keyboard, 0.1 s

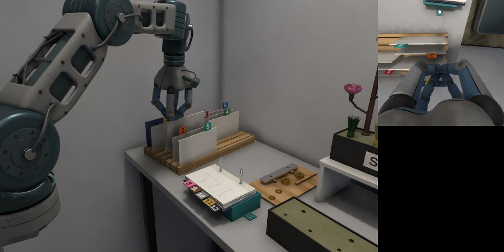R -58 293 840, -8 99 11, -99 -9 10, 2, tips 0 -8 156, 10 0 154, 0 13 154, -14 0 155. Base. Camera 471, -1 37 93, 100 2 0

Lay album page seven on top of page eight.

> d3 r15 s9 i4 e2 j3 x2
